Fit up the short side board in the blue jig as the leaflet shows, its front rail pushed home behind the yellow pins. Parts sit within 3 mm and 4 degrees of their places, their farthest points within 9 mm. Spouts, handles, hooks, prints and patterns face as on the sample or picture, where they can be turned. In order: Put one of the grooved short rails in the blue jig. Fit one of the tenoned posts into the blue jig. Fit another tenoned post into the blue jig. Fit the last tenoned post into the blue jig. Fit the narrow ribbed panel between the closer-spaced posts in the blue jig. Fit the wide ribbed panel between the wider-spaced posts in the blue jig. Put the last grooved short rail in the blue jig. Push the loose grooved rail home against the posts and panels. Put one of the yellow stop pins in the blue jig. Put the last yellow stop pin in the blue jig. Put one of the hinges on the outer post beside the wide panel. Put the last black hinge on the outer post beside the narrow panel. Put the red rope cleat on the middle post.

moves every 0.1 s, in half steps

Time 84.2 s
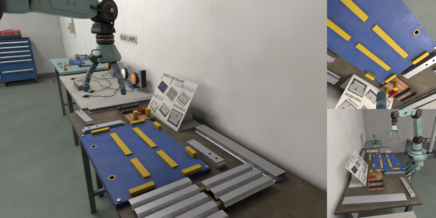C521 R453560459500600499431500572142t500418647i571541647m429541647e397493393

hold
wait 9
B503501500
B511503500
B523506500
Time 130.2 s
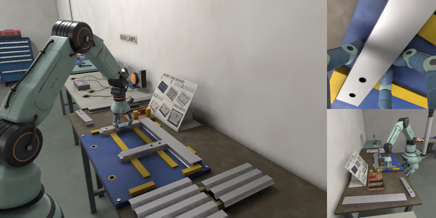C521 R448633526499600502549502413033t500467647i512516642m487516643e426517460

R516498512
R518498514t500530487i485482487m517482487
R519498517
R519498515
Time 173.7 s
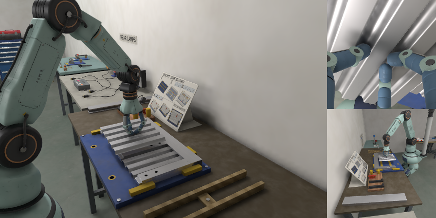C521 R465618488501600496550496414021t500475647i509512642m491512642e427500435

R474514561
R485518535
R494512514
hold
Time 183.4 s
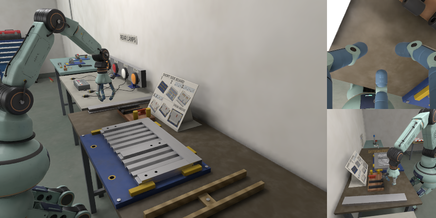C521 R414616592503599488551488415042t500471647i525515647m475515646e376505536

R517506524502502501500t500482500i516509500m484509500
R526512542504502501500t500473500i524514500m476514500
R536516554506504500500
R544520567507504502500
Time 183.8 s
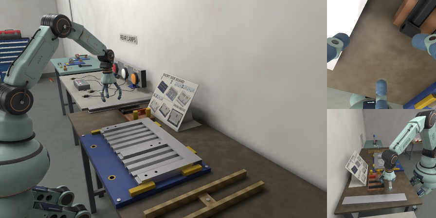C521 R419618600502600491549491414089t500447647i545526647m455526647e379511542

R550522575507504502500
R551522579509504502500
R549522578509504502500
R542518569508504500500
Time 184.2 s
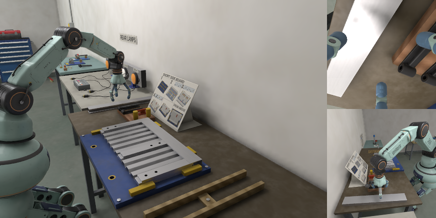C521 R430623617500600496547496412098t500443647i549529647m451529646e387525552

R537516558506504500500
R526512540
R518508526504502501500
R510502512
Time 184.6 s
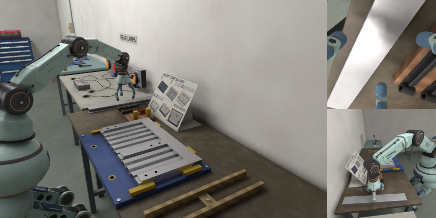C521 R436626627499600499545499411098t500443647i549529647m450529646e391536558

hold
R500500500
hold
R498504501
R501518502
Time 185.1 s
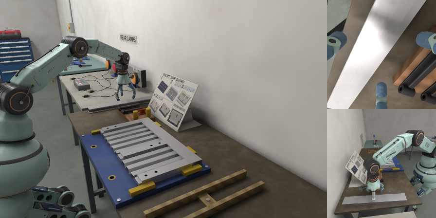C521 R436626627500600499545500411098t500443647i549529647m450529646e391537558

R501534502
R500542500
R500544500
R500540500
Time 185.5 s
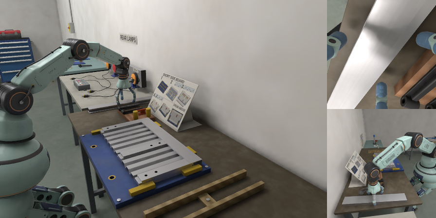C521 R436633627499600499545500411098t500443647i549529647m450529646e392540559

R500534500
R500520500
hold
hold
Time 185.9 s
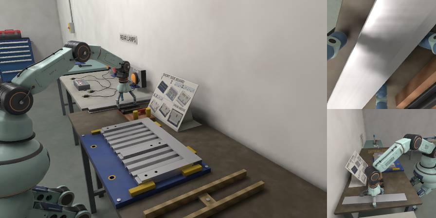C521 R436639627499600499545500411098t500443647i549529647m450529646e392543560

Rt500507500i495497500m506497500
Rt500513500i490494500m511494500
Ri490494500m511494500
Rt500509500i490494500m510494500
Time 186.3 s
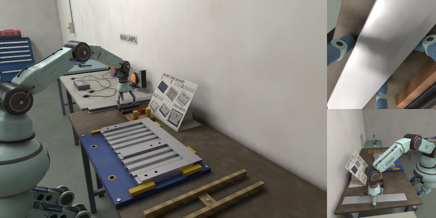C521 R436639627499600499545500411077t500454647i541524647m460523646e392543560

Rt500508500i490494500m510494500
Rt500499499i490494500m510494500
Rt500498499i497498500m510493500
Rt500505499i498497499m502497499
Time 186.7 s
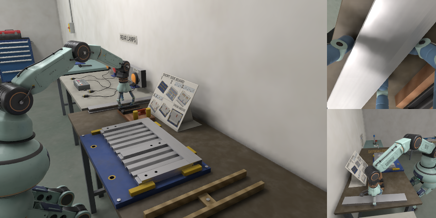C521 R436639627500600499545500411067t500453647i533520647m468520647e392543560

Rt500514498i490493497m509493497
Rt500521496i482489493m516489493
Rt500522495i479486492m519486492
Rt500522495i485486493m515486493
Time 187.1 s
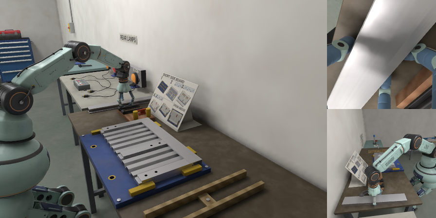C521 R436639627500600499545500411054t500454647i522520644m478520644e392543560

Ri492485496m508485495
Ri493489496m506489496
hold
R500496500
R500480500
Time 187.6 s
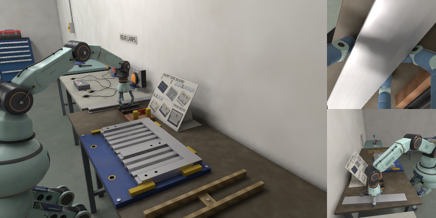C521 R436638627499600499545500411050t500455647i519518643m481518643e392543560

R499454498
R501422487500496500500
R500402471500492500500
R503416437500482500500
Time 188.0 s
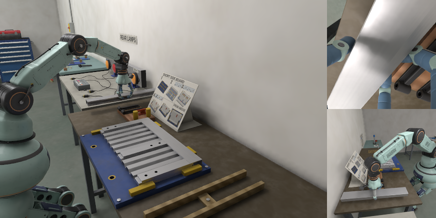C521 R436622623500600499549500413049t500455647i519518643m480518643e391534556

R503446401500472500500
R504472382498468501500
R505484376499466502500
R505492378499466502500
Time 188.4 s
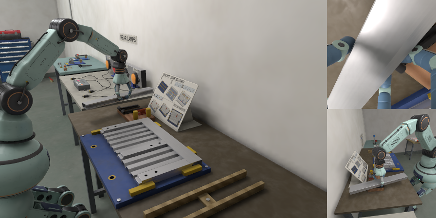C521 R437618597499600499568500427049t500455647i519518643m481518642e388516541

R505492378498466501500
R505492376498466501500
R505492376498466501500
R505492376498466501500
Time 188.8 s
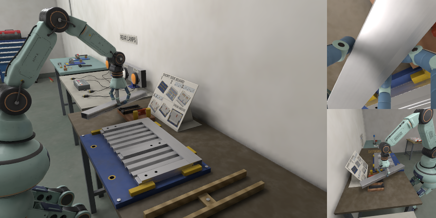C521 R438617571500600499585500447049t500455647i519518643m481518642e384504527

R504492381499466502500
R505492378497466503500
R505490376496466501500
R505490376498464501500
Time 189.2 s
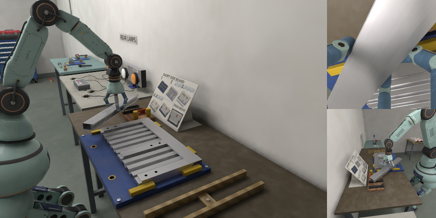C521 R438616547499600498595500467049t500455647i519518642m481518642e380498516

R505492378498464501500
R507492376498466501500
R507492378497466503500
R505492378497466503500
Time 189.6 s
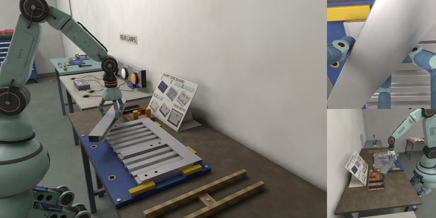C521 R439615517499600497600501497049t500455647i519518642m481518642e377494508

R506492380498466501500
R507492376498466501500
R507492378496466501500
R507492376497466503500
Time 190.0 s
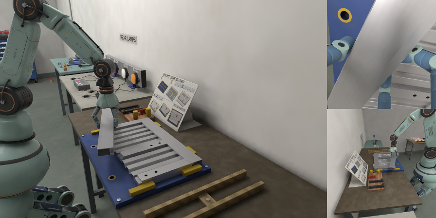C521 R440614491499600497597502522049t500455647i519518642m481518642e376493502

R506494380497466503500
R507500384496466501500
R507510392498470501500
R504530420498478501500
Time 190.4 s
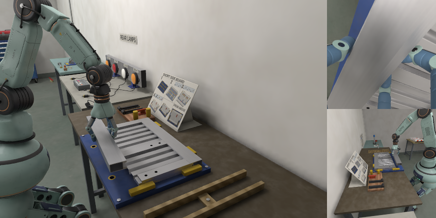C521 R441616467499600497590502544049t500455647i519518642m481518642e381494495

R504546449496486501500
R503548474496492501500
R502540491
R500520500500500500500
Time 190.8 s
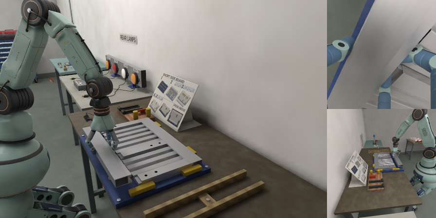C521 R441626462499600495587503549049t500455647i519518642m481518642e389498491

hold
R500496500
hold
hold
R500498500499500502500
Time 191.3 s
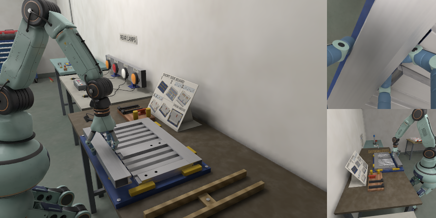C521 R441626462499600495587503549049t500455647i519518642m481518642e389498490

R502500499497500505500
R502512499
R501522502
R495518505
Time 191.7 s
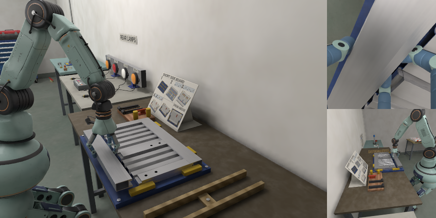C521 R441630462497600494587505549049t500455647i519518642m481518642e392500490

R493508510
R493502512
R495500512
R496502507501500502500
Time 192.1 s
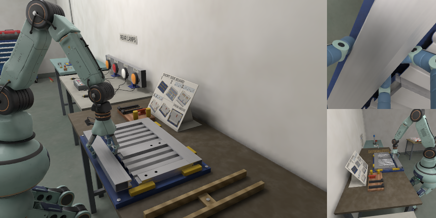C521 R440631464497600494587505549048t500455647i518518642m480517642e393500491

R495506505
R497512503503500503500
R500516500505500503500
R500510500505502503500
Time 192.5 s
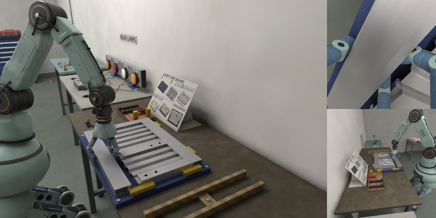C521 R440634463496600496587506549047t500455647i517517641m480517642e395502489

R498504501
Ri497491499m506491499
hold
R498502501t500525494i493489497m509489497
R496502499t500530491i487485493m515486493
R495504497i487486492m516487492
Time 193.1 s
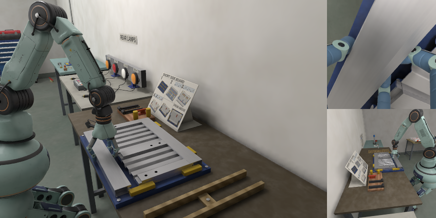C521 R440634463496600497587505549046t500455647i517517641m482516641e396502489

R495504497500500500500t500522495i496491498m506493498
Rt500505499i515502505m487504505
Rt500492500i529510506m473512506
Rt500491500i533511506m468511506
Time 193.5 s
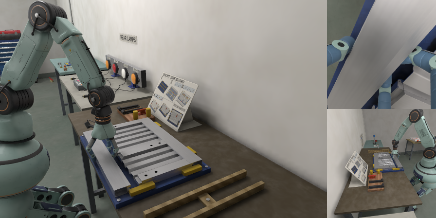C521 R440634463496600497587505549047t500455647i517517641m483517641e395502489

Rt500491500i536513504m464512504
Rt500496500i520507500m483505500
Rt500499500i508503500m494502500
R500500500502500499500m501500500
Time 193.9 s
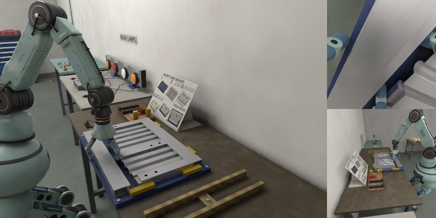C521 R439634463496600498587505549098t500446647i551529646m450528646e396502489

R500492500509500487500t500501500i499499501m502499500
R500482500517500472500i497499500m503499500
R499476498521500465500i496498500m503499500
R502478499519500465500
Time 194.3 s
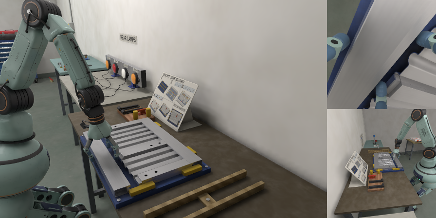C521 R440632463509599506587489549095t500447647i550528647m452527646e390498487

R511488503511500478500i497499500
R519496509
R522500512i499500500
R520500513
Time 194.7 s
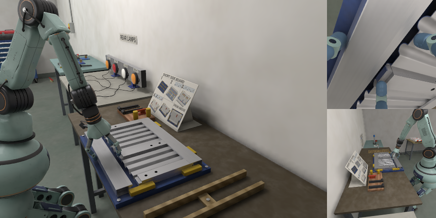C521 R443629465522597513584475547094t500444647i547527646m453527646e389498487

R520500511t500504500
R520500511
R522502512t500505500
R525502514t500505500m499505501
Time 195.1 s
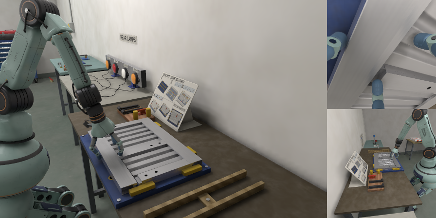C521 R446629466522597512585475547091t500444647i547527646m453519646e390498488

R522502512502498499500t500505500m500512501
R518502512t500505500m499517502
R518504512t500507500m498521502
R520504513t500509500m497524502
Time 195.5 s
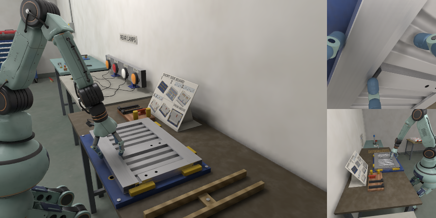C521 R448629468523597512585474546090t500442646i547527646m454510645e390499488

R523504514t500510500m497528502
R525504514t500512500m496531502
Rt500514500m495535501
Rt500516500m494538501
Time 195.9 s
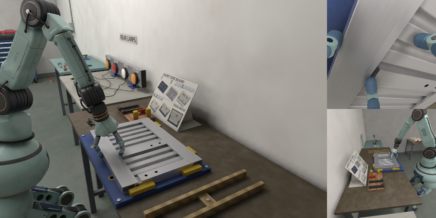C521 R449629468523597511586475545091t500439646i547527646m454507644e391499488

Rt500518500m494541500
Rt500519500m493543500
Rt500520499m492546499
Rt500521499m491548498
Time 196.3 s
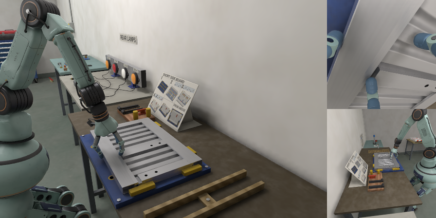C521 R449629468523597511586475545091t500440646i547527646m454508645e390499488

Rt500522499m491551497
Rt500523499m490553496
Rt500524498m489555494
R525506514t500525498m489557493
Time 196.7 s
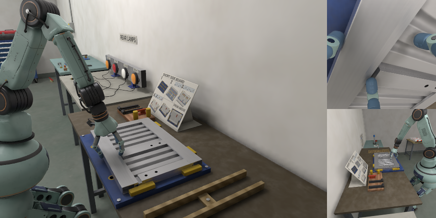C521 R449629468523597511586475545091t500441646i547527646m453508645e390499489

Rt500525498m487558492
Rt500526498m486558492
Rt500527497m485559491
Rt500527497m484559490
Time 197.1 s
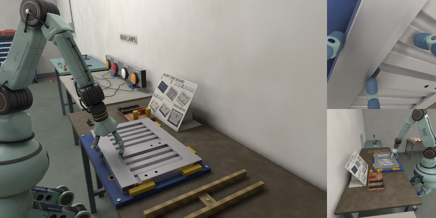C521 R449629468523597511586475545091t500442647i547527646m453509645e390499489

Rt500528497
Rt500528497m483559490
Rt500529496m482559489
Rt500529496
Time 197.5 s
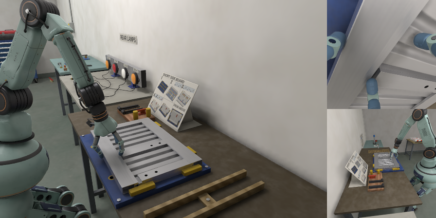C521 R448629468522597511586475545090t500443647i547527646m452510645e390499489

Rt500530496m481559488
Rt500530496m480559488
Rt500530496m480560487
Rt500531495m479559487
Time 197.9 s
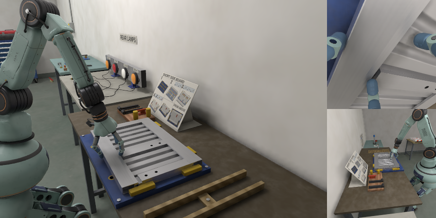C521 R448629468522597511586475545090t500444647i547527646m451511644e390499489

Rm479559487
Rt500531495
Rt500531495m479559486
Rm478559486
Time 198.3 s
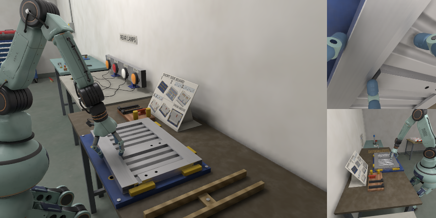C521 R448629468522597511586475546090t500445646i547527646m451511644e390499488

Rt500532495
hold
hold
hold
Rt500532495
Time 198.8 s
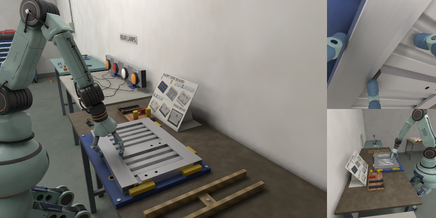C521 R448629468522597511586476546090t500446647i547527646m451512644e391499488

hold
hold
hold
hold
Rt500532494
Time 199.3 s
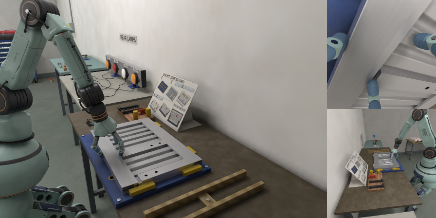C521 R448629468522597511586476546090t500446647i547527646m451512644e391499488

hold
hold
hold
hold
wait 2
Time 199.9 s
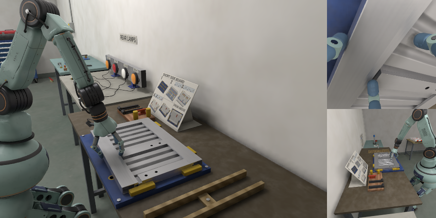C521 R448629468522597511586476546090t500446647i547527646m451512644e391499488

hold
hold
hold
hold
hold
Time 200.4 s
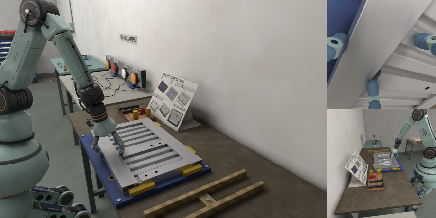C521 R448629468522597511586476546090t500446647i547527646m451512644e391499488

hold
hold
hold
hold
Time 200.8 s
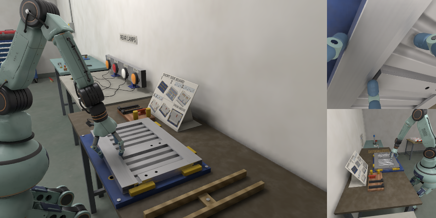C521 R448629468522597511586476546090t500446647i547527646m451512644e391499488

Rt500533494
hold
hold
hold
